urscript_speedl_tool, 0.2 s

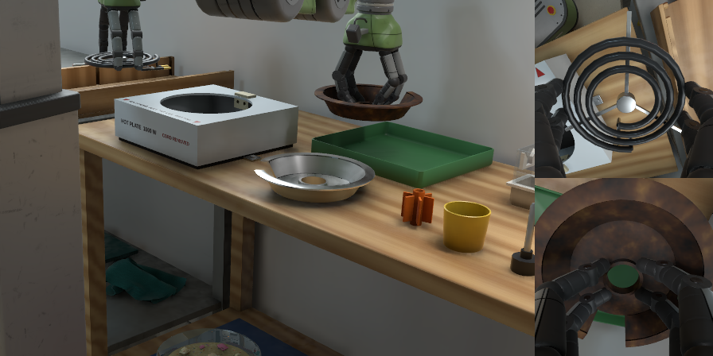R 180 285 1300, 0 100 0, -87 0 48, 27, tips 19 -22 146, 18 21 146, -18 20 146, -18 -23 146. L -267 253 1469, 0 100 0, -37 0 93, 124, tips 19 70 147, 18 -70 146, -18 -72 147, -18 69 147. Base. Camera 384, 1 31 95, 100 -4 0

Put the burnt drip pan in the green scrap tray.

speedl(in_tool([-0.058, -0.179, 0.093, 0.00, 0.00, 0.00]), a=5) # right
rq_move(230) # right
set_thumb([0.000, 0.000, 0.000]) # right
set_index([0.000, 0.000, 0.000]) # right
set_middle([0.000, 0.000, 0.000]) # right
set_ring([0.000, 0.000, 0.000]) # right
speedl(in_tool([0.000, 0.000, 0.000, 0.00, 0.00, 0.00]), a=5) # left
rq_move(34) # left
set_thumb([0.000, 0.000, 0.000]) # left
set_index([0.000, 0.000, 0.000]) # left
set_middle([0.000, 0.000, 0.000]) # left
set_ring([0.000, 0.000, 0.000]) # left
set_base([0.000, 0.000, 0.00])
